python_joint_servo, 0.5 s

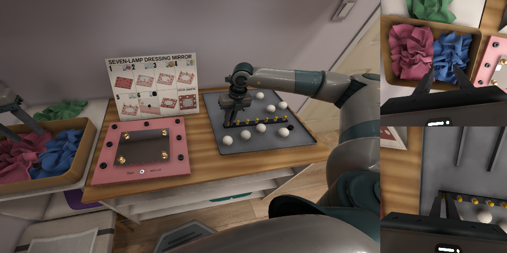R joints 76 63 -84 115 -98 87 -117, 526 -362 30, 0 0 -100, -19 -98 0, 13. L joints 83 57 -71 96 87 -104 44, 611 412 156, 0 0 -100, 12 -99 0, 60. Torso joints 646. Base. Head -19 49. Camera 129 -25 568, 62 -21 -76, -33 -95 0
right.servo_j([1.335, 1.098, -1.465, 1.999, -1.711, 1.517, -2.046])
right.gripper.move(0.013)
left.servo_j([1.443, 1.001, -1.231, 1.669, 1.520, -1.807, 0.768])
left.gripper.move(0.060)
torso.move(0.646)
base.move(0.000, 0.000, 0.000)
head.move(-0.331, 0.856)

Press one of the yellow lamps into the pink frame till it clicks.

right.servo_j([1.432, 1.038, -1.409, 2.056, -1.613, 1.637, -1.934])
right.gripper.move(0.000)
left.servo_j([1.443, 1.001, -1.231, 1.667, 1.519, -1.806, 0.767])
